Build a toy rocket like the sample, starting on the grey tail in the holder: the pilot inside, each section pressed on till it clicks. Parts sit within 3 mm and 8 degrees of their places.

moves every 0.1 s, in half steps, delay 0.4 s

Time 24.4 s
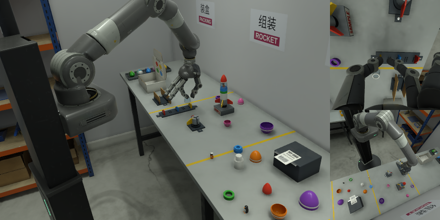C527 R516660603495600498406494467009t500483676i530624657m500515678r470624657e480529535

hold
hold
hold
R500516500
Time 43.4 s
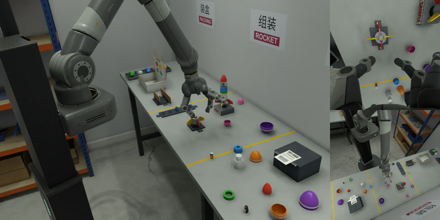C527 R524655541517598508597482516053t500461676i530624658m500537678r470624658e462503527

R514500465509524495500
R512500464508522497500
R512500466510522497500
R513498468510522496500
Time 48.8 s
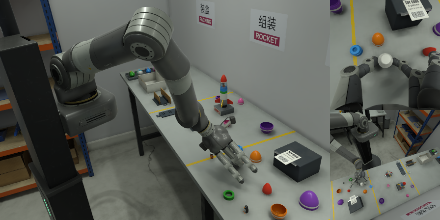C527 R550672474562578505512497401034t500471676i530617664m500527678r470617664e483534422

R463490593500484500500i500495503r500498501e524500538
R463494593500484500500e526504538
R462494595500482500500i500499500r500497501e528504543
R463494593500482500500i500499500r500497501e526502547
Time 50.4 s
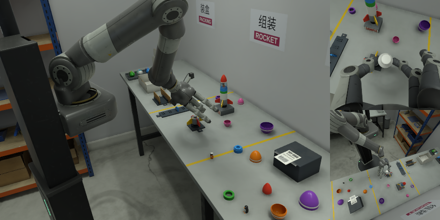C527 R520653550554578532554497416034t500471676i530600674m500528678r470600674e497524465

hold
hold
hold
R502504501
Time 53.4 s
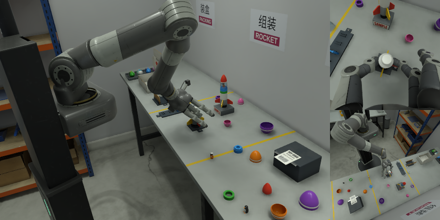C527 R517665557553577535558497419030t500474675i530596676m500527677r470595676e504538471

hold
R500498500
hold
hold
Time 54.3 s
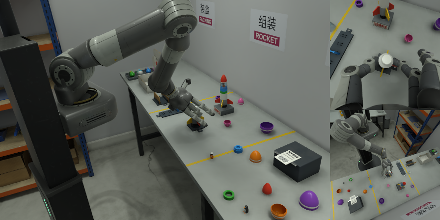C527 R517663557552578534558497419031t500473675i530596676m500527678r470595676e503536471

Rt500496500m500503500
Rt500490501i500514492m500507500r500514492
Ri500520488m500506500r500519489
Ri500521487r500524485
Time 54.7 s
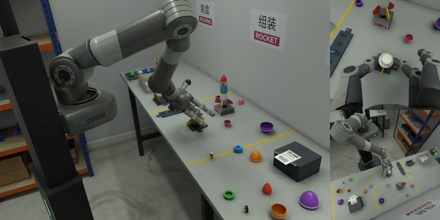C527 R517664557552578534558497419034t500472675i530596676m500529678r470595676e503536471

Rt500497500i500516489r500518488
R500498500t500499500i500511492m500499500r500511491
R500480500t500501500i500507494r500505495
R500456500t500501500r500504497
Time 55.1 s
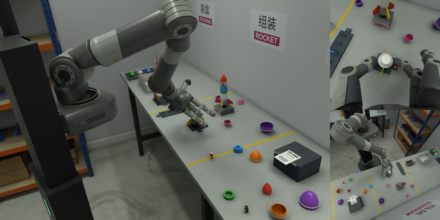C527 R517664557552578535558497419048t500464676i530606671m500535678r470605671e503536471

R501428498i500503497e465426490
R501416492499502502500r500505496e453412483
R506434459500510506500
R511462425498516510500i500504496
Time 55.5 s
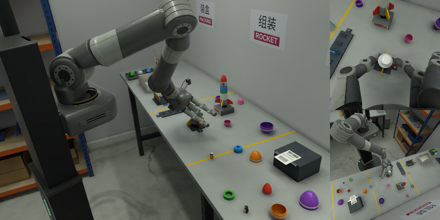C527 R517662557552578535558497419051t500462676i530622659m500536678r470620661e502535471

R514488405499520513500
R517504399499524513500e467474442
R516514396499524514500r500502498e470482445
R516514396497524514500e467480452
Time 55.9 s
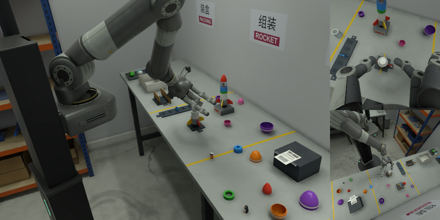C527 R518647553552579532555498417050t500462676i530622660m500535678r470625657e493517467

R516512396497524514500e466478461
R516512396499524514500e466476467
R516512396499522514500r500503497e467478474
R516514396497522514500e469478481
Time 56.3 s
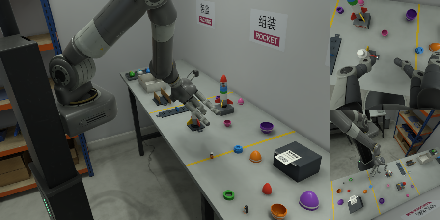C527 R521647531549584524540502409050t500462676i530622659m500535678r470623659e485510455

R516512396497524514500e471480491
R515512398497524514500e477478499
R517512397497524514500e483480510
R517512399497522514500e489482522
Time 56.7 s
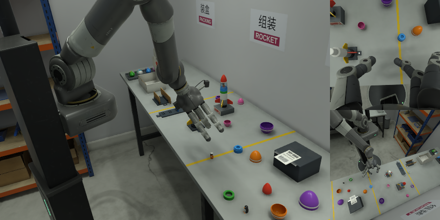C527 R524649511544589515525504403050t500462676i530622659m500535678r470623659e477505446

R514512406497522514500e498486527
R514508417497520512500e501496509
R515508420498518510500e496512468
R514512411497520512500e493526437
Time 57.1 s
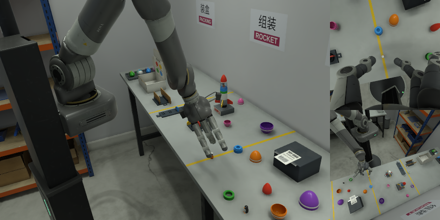C527 R527652484535593506505505400050t500462676i530622659m500535678r470622659e472501445

R513514404497520514500e490534427
R513514402499522514500
R514522405499522513500
R512542421498518510500
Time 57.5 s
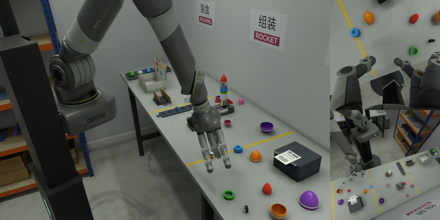C527 R531655465527596500489503401050t500462676i530622659m500535678r470622659e471501444

R509556445497512507500
R504554474499506504500
R501538492
R499518497
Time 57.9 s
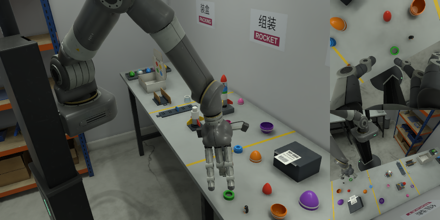C527 R533658443516599496473500404050t500462676i530622659m500535678r470622659e469509428

R500504500
hold
hold
R498518499
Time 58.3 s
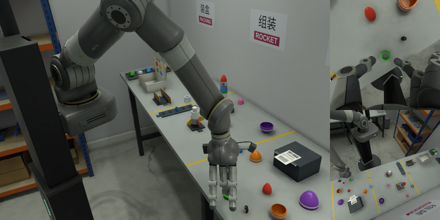C527 R534669436512599495467499406050t500462676i530622659m500535678r470622659e474518424

R498536499
R498542499
R501534498
R500520500
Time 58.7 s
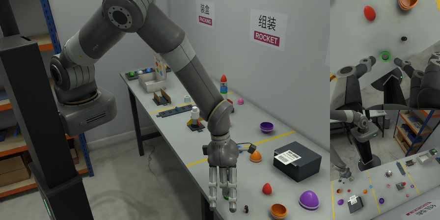C527 R534670436513599494467499406050t500462676i530622659m500535678r470622659e474518424

hold
hold
Rt500504500i500503497m500496500r500502498
Rm500495500
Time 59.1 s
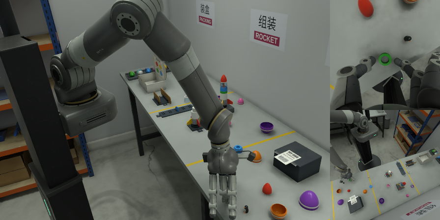C527 R534678435512599494467499405050t500462676i530622659m500535678r470622659e479524425

Rm500495500
Rt500504500i500503497m500495500
Rt500504500m500495500
Rt500504500m500495500
Rt500504500m500495500
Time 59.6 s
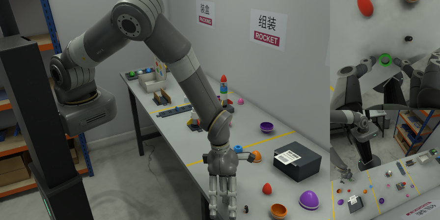C527 R534678435513599495467499405046t500464676i530622660m500533678r470622660e479524424

Rt500504500m500495500
Rt500504500m500495500
Rt500501500m500498499
Rt500504499i500501499m500494498r500500499
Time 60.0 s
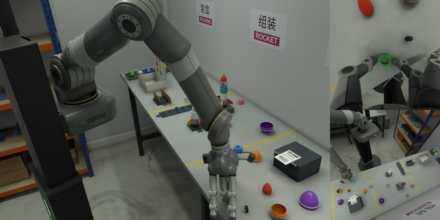C527 R534678436513599495467499405038t500467676i530621660m500527678r470621660e479524425

Ri500498502r500497502
R498500499i500496503m500494498r500496503
R498482499i500496503r500498502
R499460502t500505499r500500499
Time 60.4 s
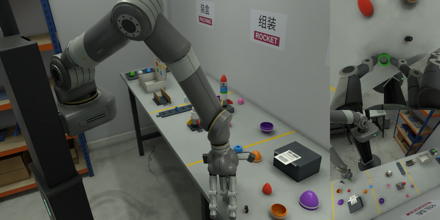C527 R534678435513599495467499405034t500467676i530621661m500525678r470621660e479524425

R499434514498498499500i500495504r500501499
R495422528500494500500
R491428555499488502500r500494504
R489444575499482502500i500500499r500494504
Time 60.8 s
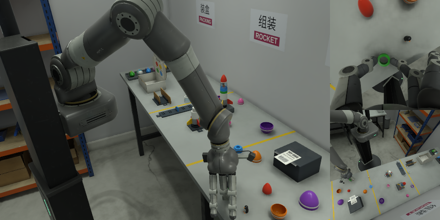C527 R534676435513599494467499406033t500468676i530616664m500524678r470614666e478523425

R491464593500478500500
R488478601502476501500r500496502
R486484600501476503500
R486484600500478500500e513488538
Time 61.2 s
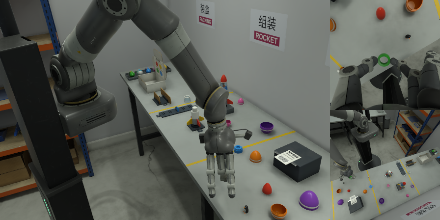C527 R533660444513599494473498404033t500468676i530612667m500524678r470612667e471512428

R487484603500478500500e515490538
R487484603502476501500
R487486603502476501500
R488486601500476500500
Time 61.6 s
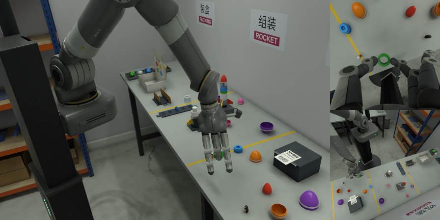C527 R530655466514599497491498400033t500468676i530608670m500524678r470606670e472506437

R488484601500476500500
R486484600502478501500
R486484600502478501500
R488484601502476501500
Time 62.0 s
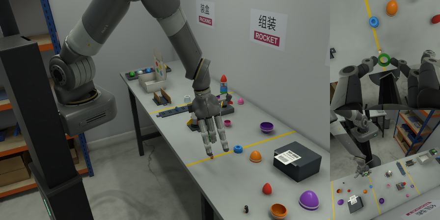C527 R527652488514599499509498400033t500468676i530608670m500524678r470606670e476504447

R487484603500476500500
R486486600500478500500
R486486600502476501500
R488484601502476501500e522518537
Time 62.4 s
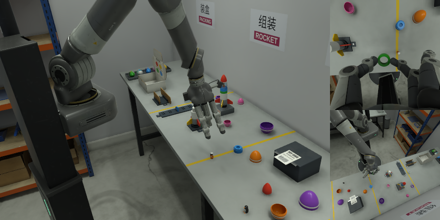C527 R524648511514599502526498404033t500468676i530608670m500524678r470606670e479503457

R488484601500478500500e522520541
R487488598500478500500
R488500590501478498500
R490516574503482499500
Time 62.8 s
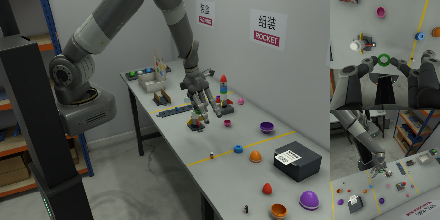C527 R521645533513599505544498410033t500468676i530608670m500524678r470606670e483505466

R496530543502490501500
R499534513
R500522500
hold
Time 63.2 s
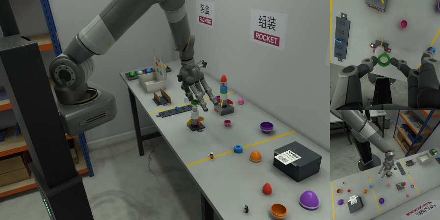C527 R518644554513599507558498418033t500468676i530608670m500524678r470606670e488510477

hold
R501500498
hold
hold
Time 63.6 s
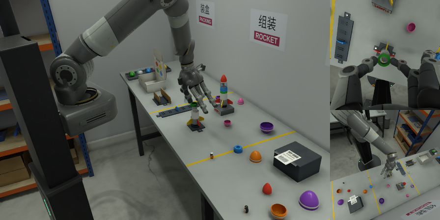C527 R518649558512599507560499420033t500468676i530608670m500524678r470606670e492515481

R501506496
R502512494
R502518494
R499522497
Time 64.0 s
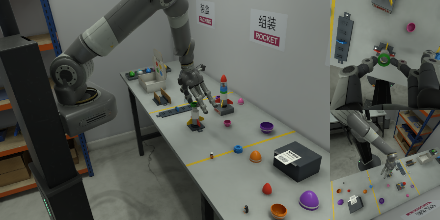C527 R518649557512599507560499420033t500468676i530608670m500524678r470606670e492515481

R500524500
R500522500
R500514500
hold
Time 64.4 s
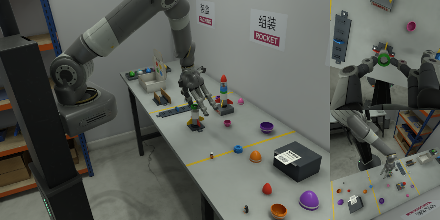C527 R519652556512599507560499420033t500468676i530608670m500524678r470606670e493516481

hold
R500502500t500503499i500505497m500496499r500499500
R500504500t500501500i500502499m500499500r500499500
Rt500499500i500499500m500501500r500501500
